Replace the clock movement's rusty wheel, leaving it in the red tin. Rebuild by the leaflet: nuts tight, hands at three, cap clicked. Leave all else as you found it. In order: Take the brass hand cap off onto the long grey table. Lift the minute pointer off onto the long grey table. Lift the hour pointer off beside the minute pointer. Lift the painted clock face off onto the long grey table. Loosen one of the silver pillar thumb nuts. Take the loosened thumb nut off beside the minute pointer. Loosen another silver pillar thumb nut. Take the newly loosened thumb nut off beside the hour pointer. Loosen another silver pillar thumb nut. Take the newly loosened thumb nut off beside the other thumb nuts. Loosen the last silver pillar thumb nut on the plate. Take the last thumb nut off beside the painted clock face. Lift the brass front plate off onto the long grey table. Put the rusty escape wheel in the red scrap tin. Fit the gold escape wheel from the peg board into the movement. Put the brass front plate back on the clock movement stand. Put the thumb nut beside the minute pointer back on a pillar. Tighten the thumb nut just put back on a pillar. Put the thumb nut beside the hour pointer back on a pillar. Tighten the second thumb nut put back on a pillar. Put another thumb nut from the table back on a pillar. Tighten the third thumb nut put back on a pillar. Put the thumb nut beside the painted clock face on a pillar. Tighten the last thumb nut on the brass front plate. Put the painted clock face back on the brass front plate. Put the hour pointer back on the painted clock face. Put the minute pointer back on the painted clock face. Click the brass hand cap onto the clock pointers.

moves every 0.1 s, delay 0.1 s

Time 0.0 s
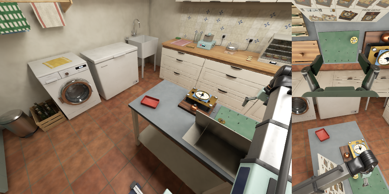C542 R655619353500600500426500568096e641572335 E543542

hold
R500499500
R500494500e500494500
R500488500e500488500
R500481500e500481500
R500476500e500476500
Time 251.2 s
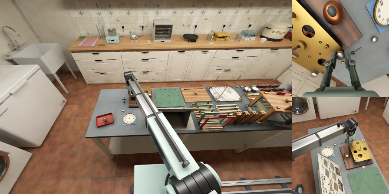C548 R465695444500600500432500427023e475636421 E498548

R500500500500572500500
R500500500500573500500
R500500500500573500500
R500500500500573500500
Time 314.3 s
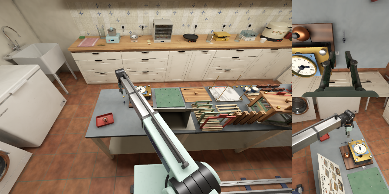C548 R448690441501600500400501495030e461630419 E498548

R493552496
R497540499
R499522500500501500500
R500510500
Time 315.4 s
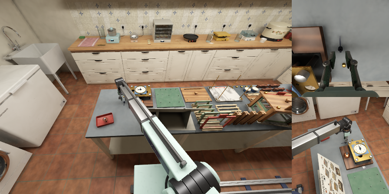C548 R445709439500600500400500496030e457648417 E498548

R500524500
R500523500
R500517499
R500510500
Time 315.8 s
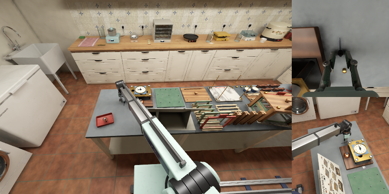C548 R445717439500600500400500496030e457655417 E498548

R500504500
hold
R500500500500500500470
hold
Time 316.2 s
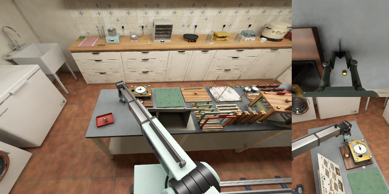C548 R445718439500600500400500496030e457657417 E498548

hold
hold
hold
hold
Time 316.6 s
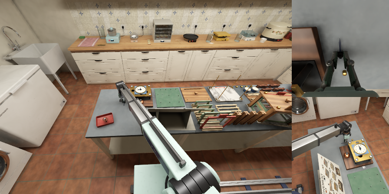C548 R445718439500600500400500496017e457657417 E498548

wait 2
R500490500
R500478500
R500461500
R501449500
R504440501
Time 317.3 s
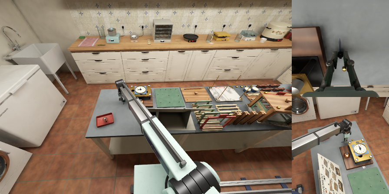C548 R445712439500600500400500496017e457651417 E498548

R509436504
R520439510
R532448517
R546463523
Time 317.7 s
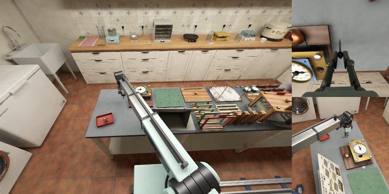C548 R448690440500600500400500496017e460632418 E498548

R554477527
R559489530
R561497531500500500500
R558503530
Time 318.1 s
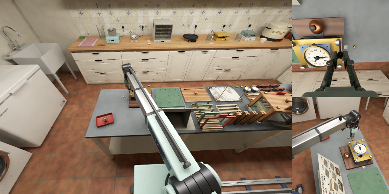C548 R469679451500600500400500496017e480622429 E498548

R553506527
R541510521
R528512514
R514509507
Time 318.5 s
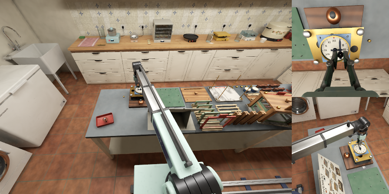C548 R486682460500600500400500496017e494625436 E498548

R506504503
hold
hold
hold
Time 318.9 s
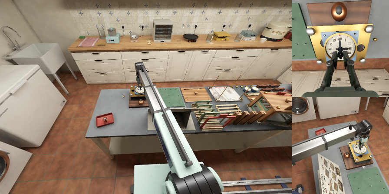C548 R489683461500600500400500496017e495626437 E498548

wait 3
R500504500
R500507500
R500509500
R500509500
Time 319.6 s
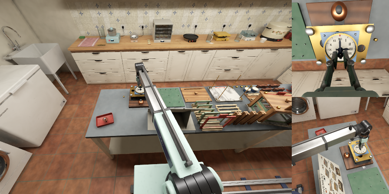C548 R489685461500600500400500496017e495628437 E498548

hold
R500504500
hold
hold
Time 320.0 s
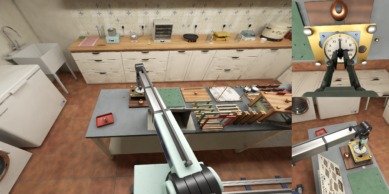C548 R489687461500600500400500496017e495629437 E498548

hold
R500503499
R500506499
R500509500
R500509500
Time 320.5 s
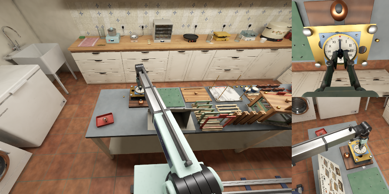C548 R489688461500600500400500496017e495631436 E498548

R500506500
hold
hold
R500501500500499500513
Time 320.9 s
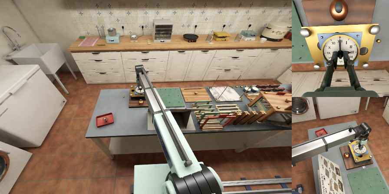C548 R489690461500600500400500496017e495632437 E498548

hold
R500501500500500500500
hold
hold
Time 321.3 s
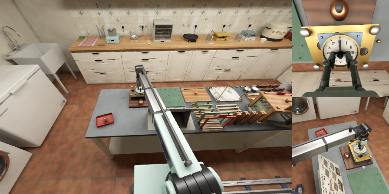C548 R489690461500600500400500495030e495632436 E498548

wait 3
R500490500
R499480500
R494474500
R486476499
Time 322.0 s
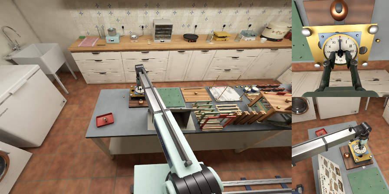C548 R488686461500600500400500496030e495627436 E498548

R469482499
R452487498
R438492497
R432498497
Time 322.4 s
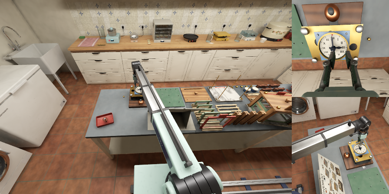C548 R476680460500600500400500495030e481622436 E498548

R430506497
R432515497
R441531497
R453545497
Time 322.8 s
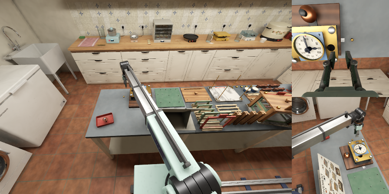C548 R455681459501600500400501495030e465624436 E498548

R469555498
R483558499
R493549500
R498537500
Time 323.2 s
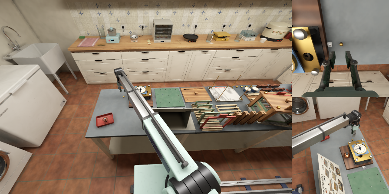C548 R442701459501600500400501496030e452644437 E498548

R500521499
hold
hold
R500500500
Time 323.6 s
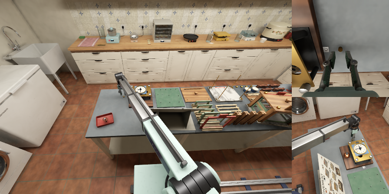C548 R441709458500600500400500495030e452649436 E498548

hold
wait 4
R500509500
R500518500
R500524501
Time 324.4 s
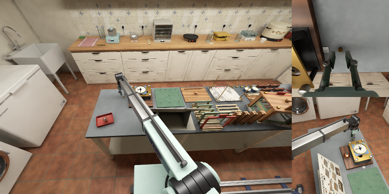C548 R441712458500600500400500495030e452651436 E498548

R500523501
R500517500
R500510500
R500504500
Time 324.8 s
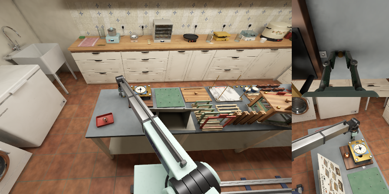C548 R441718459500600500400500495030e452656437 E498548

hold
R500500500500500500470
hold
hold
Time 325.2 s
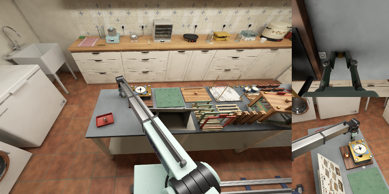C548 R441718459500600500400500495016e452657437 E498548

hold
hold
hold
R500490500
R500478500
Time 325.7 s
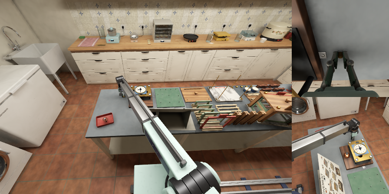C548 R441718459500600500400500495015e452657437 E498548

R500462500
R500450500
R503441500
R509437500
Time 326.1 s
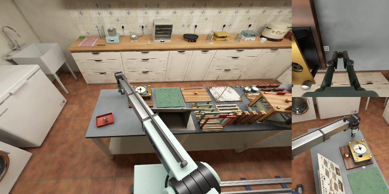C548 R441704459500600500400500495015e452647436 E498548

R522440501
R535447502
R549461502
R559475502
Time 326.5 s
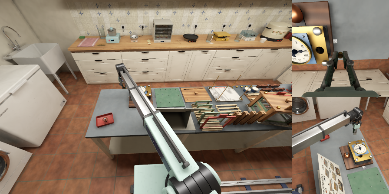C548 R450684459500600500400500495015e458628436 E498548

R565488503
R567497503
R565503503
R559507503
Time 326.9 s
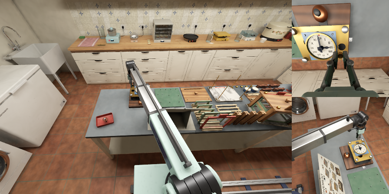C548 R475679460500600500400500495015e484623436 E498548

R545511502
R530513502
R515510501
hold
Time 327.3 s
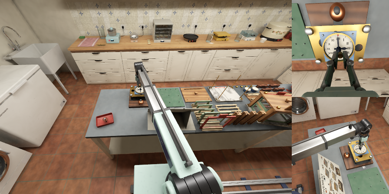C548 R488683461500600500400500495015e495626437 E498548

hold
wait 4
R500503500
R500507500
R500510500
